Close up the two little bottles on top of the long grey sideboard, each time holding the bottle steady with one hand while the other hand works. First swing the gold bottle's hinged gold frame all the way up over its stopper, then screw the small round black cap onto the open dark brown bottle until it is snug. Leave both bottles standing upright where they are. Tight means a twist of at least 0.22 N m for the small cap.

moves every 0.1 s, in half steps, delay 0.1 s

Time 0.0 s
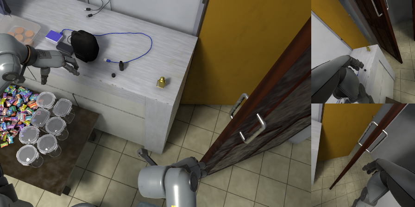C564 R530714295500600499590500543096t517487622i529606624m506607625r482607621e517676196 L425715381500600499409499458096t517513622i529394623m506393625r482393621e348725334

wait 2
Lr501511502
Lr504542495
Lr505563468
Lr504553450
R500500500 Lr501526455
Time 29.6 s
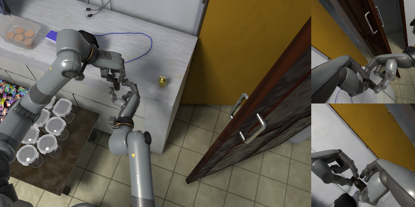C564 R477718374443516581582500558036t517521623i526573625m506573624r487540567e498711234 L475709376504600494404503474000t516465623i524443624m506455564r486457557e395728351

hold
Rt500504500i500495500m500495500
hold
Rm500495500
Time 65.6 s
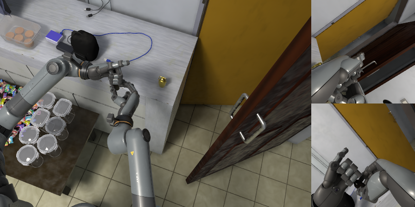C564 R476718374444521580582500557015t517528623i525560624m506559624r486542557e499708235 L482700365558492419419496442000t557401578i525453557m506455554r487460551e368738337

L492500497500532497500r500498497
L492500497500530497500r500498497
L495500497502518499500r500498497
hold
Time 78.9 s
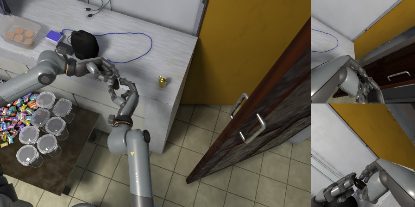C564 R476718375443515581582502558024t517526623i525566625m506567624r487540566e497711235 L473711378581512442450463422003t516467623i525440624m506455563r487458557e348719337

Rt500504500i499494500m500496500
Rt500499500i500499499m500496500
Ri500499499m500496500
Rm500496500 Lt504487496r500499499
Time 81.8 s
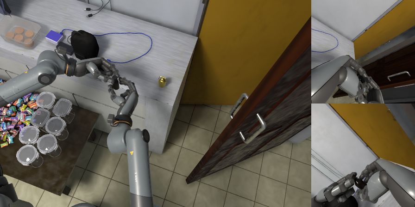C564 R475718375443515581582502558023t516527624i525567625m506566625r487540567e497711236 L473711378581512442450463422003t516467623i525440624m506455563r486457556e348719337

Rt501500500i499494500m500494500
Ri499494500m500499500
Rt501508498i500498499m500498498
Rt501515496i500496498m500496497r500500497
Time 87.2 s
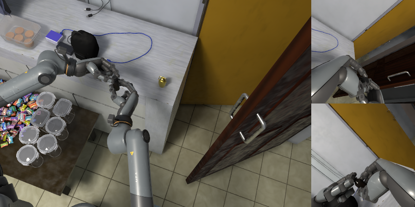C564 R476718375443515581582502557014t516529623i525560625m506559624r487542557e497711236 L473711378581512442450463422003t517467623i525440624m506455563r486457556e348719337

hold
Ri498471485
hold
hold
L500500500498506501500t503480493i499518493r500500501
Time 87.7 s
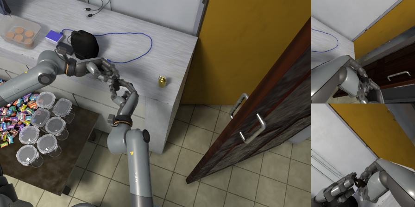C564 R476718375443515581582502557014t516529623i525559625m506559625r486543556e497711236 L473711378581512442450463422003t517468623i525440624m506455563r486457556e348719337

L501500502494514502500t503477491i498521491
L503500503493518504500t503476491
L501500502494516502500
L500500500496510501500t505476491
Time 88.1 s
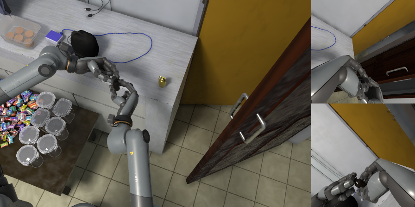C564 R476718375443515581582502557014t515529623i525559625m506559625r486543556e497711236 L473711378574511433443458430002t515467623i525442624m506455563r486457557e352719340

R499498498500500500500
hold
Lt507475490r500500499
Lt508472488i498523489
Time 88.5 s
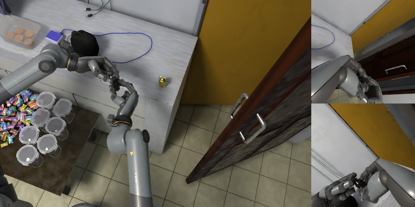C564 R476718375443515581582502557014t515528623i525559625m506559625r486543556e497711236 L473711377573511432442457431002t514467623i525442624m506455563r486457557e352720341

L501500502502506499500t508467485i498527486
L501500502502514499500i498528485
Rt511549472 L503502503500516497500t508467484
L501502502500516497500
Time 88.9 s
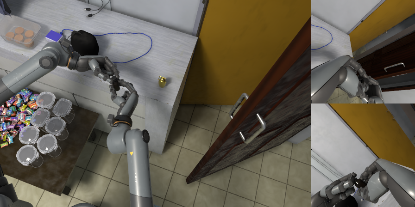C564 R476718375443515581582502557014t515529623i525559625m506559625r486543556e497712236 L473711378567510427436458435001t514467623i524442624m506455563r486457556e355721342

L500500500500510497500
L500500500
R500498497
hold
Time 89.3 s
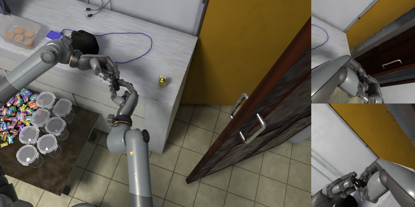C564 R476718375443515581582502557014t516528623i525559625m506558624r486543556e497711236 L473711378564509424433459438001t515466623i525442624m506455563r486457556e357721343

hold
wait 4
Lt510467485i498528485
hold
hold
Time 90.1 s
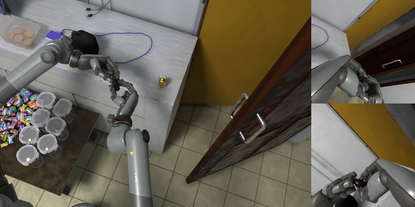C564 R476718375443515581582502557014t516528623i525559625m506558624r486543556e497711236 L473711378564509424433459438001t515467623i525442624m506455563r486457556e357721343

hold
hold
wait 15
Lt506474490i498522490
Lt502491497i499508497
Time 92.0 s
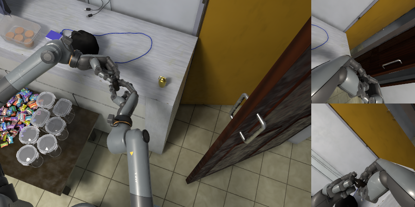C564 R476718375443515581582502557014t516528623i525559625m506558624r486543556e497711236 L473711378564509424433459438001t516467623i525442624m506455563r486457556e357721343

Ri498471485m500476486 Lt500501500i500499500
Lt500501500i500499500
Lt500501500i500499500
Lt500501500i500498500
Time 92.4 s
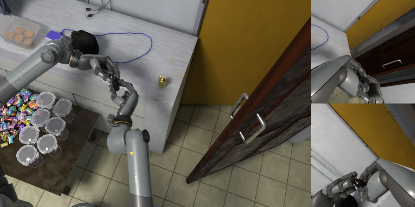C564 R476718375443515581582502557014t516528623i525559625m506558624r486543556e497711235 L473711378564509424433459438006t516470623i525439624m506455563r486457556e357721343

Lt501506500i501494500m500500502r500501502
Lt501506500i501492500m500501505r500501505
Lt501504500i501494500m500502507r500501506
Li500499500m500501508r500501505
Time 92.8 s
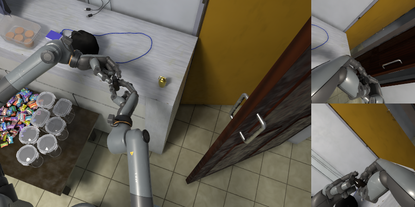C564 R476718375443515581582502557014t516528623i525559625m506558625r486543556e497711235 L473711378564509424433459438014t517475623i525432624m506456568r487458560e357721343

L500500500500498500500m500500506r500501505
L499500498500488503500m500499504r500501504e478486493
L495498497498476507500r500501504
L495498494498472507500t500499500m500500501
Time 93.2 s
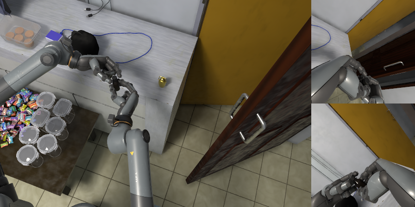C564 R476718375443515581582502557014t516528623i525559625m506558625r486543556e497711235 L473711378571510430440457433014t517475623i525433624m506456574r487459566e353719342

L495498494498470507500
L496498495497470505500
L496498495498472504500
L497498497500484503500
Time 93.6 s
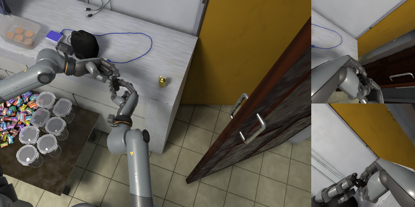C564 R476718375443515581582502557014t516528623i525559625m506558625r486543556e497711235 L472711378584513447458454422013t517474623i525433624m506456575r487460567e345713338

hold
hold
hold
L502500499
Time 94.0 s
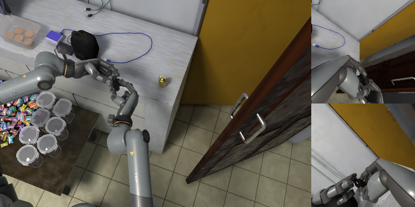C564 R476718375443515581582502557014t516528623i525559625m506558625r486543556e497711235 L472711378585514449460454421013t517474623i525433624m506456575r487460567e344712338

L503498497t500498500
Lt500496500i500503500
Lt500496500
Lt500496500
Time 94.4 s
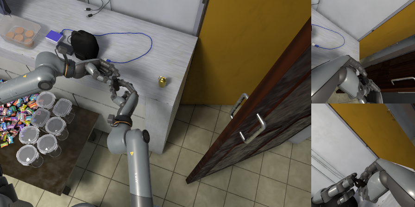C564 R476718375443515581582502557014t516528623i525559625m506558625r486543556e497711235 L473711377585514449460454421010t517472623i525435624m506456575r487460567e344712338

L499500498t500496500i500503500
Lt500496500
Lt500502500i500503500
Lt500502500i500503500
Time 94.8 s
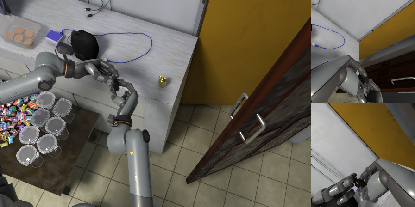C564 R476718375443515581582502557014t517528623i525559625m506558625r486543556e497711235 L472711377585514449460454421005t517469624i525438625m506456575r487460567e344712338

Lt500496499i500502500
Lt501489498i500506498m500500498r500500497
Lt501488497i499507497m500500497
Li499508497r500500497
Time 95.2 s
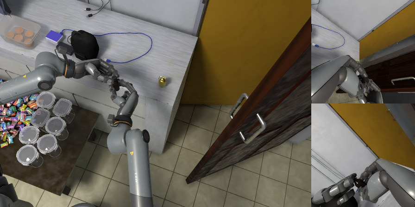C564 R476718375443515581582502557014t517528623i525559625m506558625r486543556e497711235 L472711377585514449460454421003t516467623i525439624m506456573r487460565e344712338

Li499509497m500500497r500500497
Lt502491498m500500497r500500497
Lt502490498i499510497m500500497r500500497
Lt502487497i499512496m500500497r500500497
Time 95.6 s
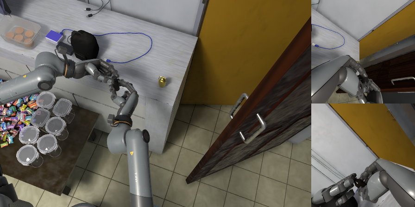C564 R476718375443515581582502557014t517528623i525559625m506558625r486543556e497711236 L472711377585514449460454421003t516467623i525439624m506456570r487460562e344712338

Lt503480493i498518492m500500497
Lt503478492i498520491m500500497r500499497
Lt504477492i498521491m500500497
Lt505477492i498521491m500500497
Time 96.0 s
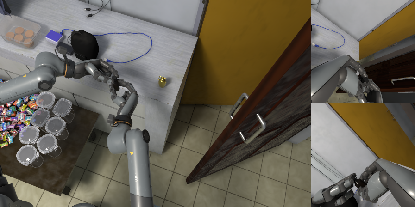C564 R476718375443515581582502557014t516528623i525559625m506558625r486543556e497711236 L472711377585514449460454421001t515466623i525440624m506456566r487459558e344712338

Lt506477491i498522490m500499498r500499499
Lt506476491
hold
Lt506475490i498523489r500499499
Lt507470486i498528485
Lt508464481i497534480
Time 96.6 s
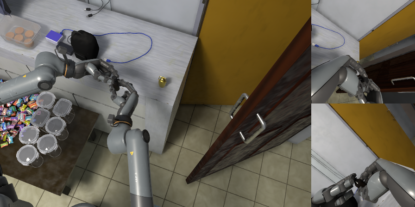C564 R476718375443515581582502557014t516528623i525559625m506558625r486543556e497711236 L472711377585514449460453421001t515466623i525440624m506455564r486458557e344712338

Lt509463481i497535479
hold
L500500500500498500500
hold
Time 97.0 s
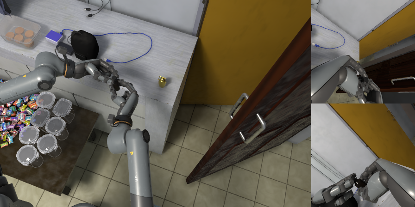C564 R476718375443515581582502557014t516528623i525559625m506558625r486543556e497711236 L472711377585514449460453421001t514465623i525441624m506455564r486457556e344712338

hold
L501502502497508500500
Rt511549472i498470484 L503502503496514501500t511463481
L501502504496516501500
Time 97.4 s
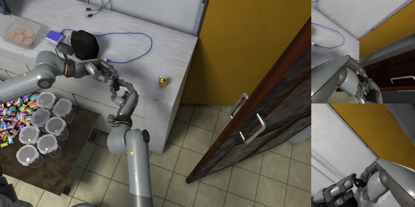C564 R476719375443515581582502557014t516528623i525559625m506558625r486543556e497711236 L473711377582513444456452424001t514465623i525441624m506455564r486457556e346713339

L501502502496516501500e515502514
L500500500497510500500
hold
L500500497
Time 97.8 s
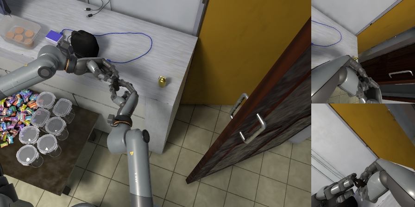C564 R476719375443515581582502557014t517528623i525559625m506558625r486543556e497712235 L473711378578511438451450429001t514465623i525441624m506455564r486457556e348713341

hold
L499502498500502500500
L500502500502508499500t511462480
L501502502502514496500
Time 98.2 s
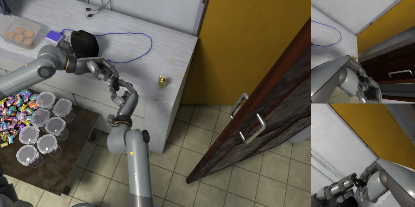C564 R475718375443515581582501557014t517528623i525559625m506558625r486543556e497712235 L473711377577511437449450430001t514465623i525441624m506455564r486457556e348714341

L501502502500516497500
L503500500500514497500
L502500499502510499500
hold
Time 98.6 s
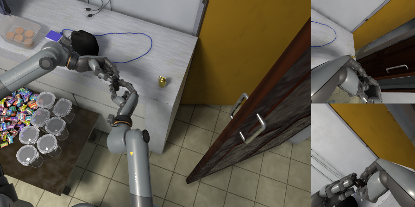C564 R476718375443515581582501557013t518528623i525558625m506557624r486543556e497712235 L473711378570510430442452435001t515466623i525441624m506455564r486457556e352716343

hold
Rt508550472m500478487
Lt511459477i497537476
L500502500502506496500t511457474i497539473
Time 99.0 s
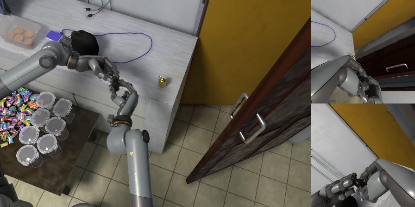C564 R476718375443515581582501557013t518528623i524558625m506557624r486543556e497712235 L473711378570510430442452435001t516466623i525441624m506455564r486457556e352716343

L501500502503512495500
L501500502503514495500t511456473
L503500500503512495500
L502500499503508497500
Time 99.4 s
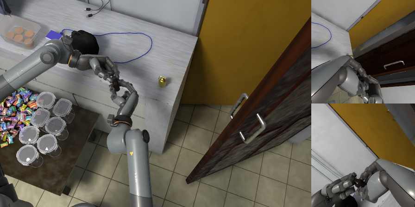C564 R476718375443515581582501557013t517528623i524558625m506557624r486543556e497712235 L473711378565509425435455439001t515466623i525441623m506455564r486457556e355718344

L500500500
hold
hold
L500500500500506497500t513453470i497541471
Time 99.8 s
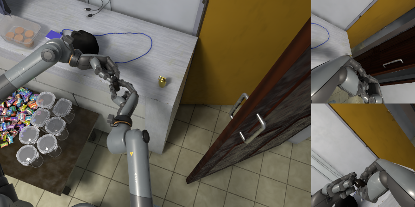C564 R476718375444515581582501557013t517528623i524558625m506557624r486543556e497712235 L473711378564510423434456439001t515466623i525442623m506455564r486457556e356718345

L501500502502512496500t513452469i497541470
L503500500502514496500i497542470
L503500500502514499500
L500500500502510499500
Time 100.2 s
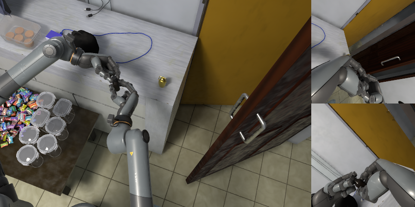C564 R476718375444515581582501557013t517528623i524558625m506557624r486543556e497712235 L473711378557509418428458445001t516466623i525441623m506455564r486457556e360719346

L500500500
hold
hold
L502500499500510497500
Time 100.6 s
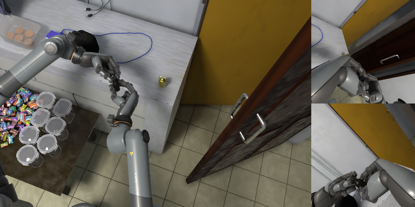C564 R476718375444515581582501557013t517528623i524558625m506557624r486543556e497712235 L473711378556509417427459446001t516466623i525441623m506455564r486457556e361720347

L503500500502518496500
L501500502502514496500
Rt505533481i498473485m500486492
Rt505528484i498472484m500492496
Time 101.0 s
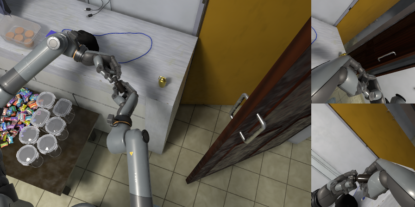C564 R475719375443515581582502557000t518546618i524553623m506541616r486543556e497712235 L473711378549508413421461452000t510463622i525441623m506455564r486457556e365720348

Ri497471483 L499500498t519456470
Rt504523488i498477488m500494497
Rt501509497i499492497m500499499
Rt500500499i500501500m500501500
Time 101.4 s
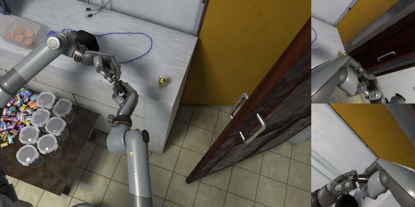C564 R475718375443515581582502557000t518545619i524552623m506539617r486543556e497712235 L473711378549508413421461452000t511462622i525441624m506455564r486457556e365720348

Rt500500499i500501499m500502499
Rt500499499i500501499m500502499 Lt519457471i497544469
Rt499499500i500502500m500503500 Lt519458472i498545468
Rt499493501i501506500m500510502r500499502 Li498547466
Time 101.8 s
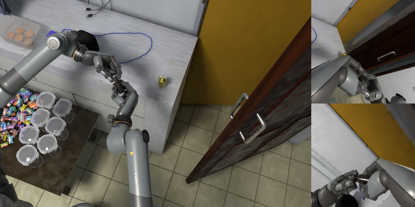C564 R475718375443515581582502557000t518543619i524556623m506542616r486543556e497712236 L473711378549508413421461452000t516461621i525437624m506455564r486457556e365720348

Rt498488504i501507501m500516506r500499505 Lt514459473i497549465
Rt498484504i501507501m500518507r500499505 Lt511460473i497551464
Rt498486504m500513506r500499505 Lt509461474i497551464
Rt499488502i500504500m500509503r500499505
